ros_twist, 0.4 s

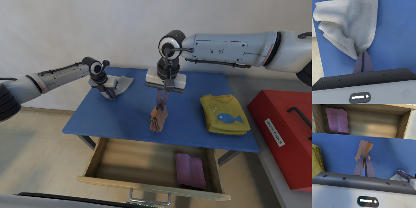R 476 23 928, 0 10 -99, 9 99 10, 9. L 639 323 798, 26 0 -96, -1 -100 0, 5. Base. Head 6 49. Camera 147 8 1319, 66 7 -75, 10 -99 0

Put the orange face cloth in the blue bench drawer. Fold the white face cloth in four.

right_twist: {linear: {x: 0.000, y: 0.000, z: 0.000}, angular: {x: 0.00, y: 0.00, z: 0.00}}
right_gripper: {position: 0.004}
left_twist: {linear: {x: 0.000, y: 0.000, z: 0.000}, angular: {x: 0.00, y: 0.00, z: 0.00}}
left_gripper: {position: 0.007}
cmd_vel: {linear: {x: 0.000, y: 0.000}, angular: {z: 0.000}}
head: {pan: 0.00, tilt: 0.00}
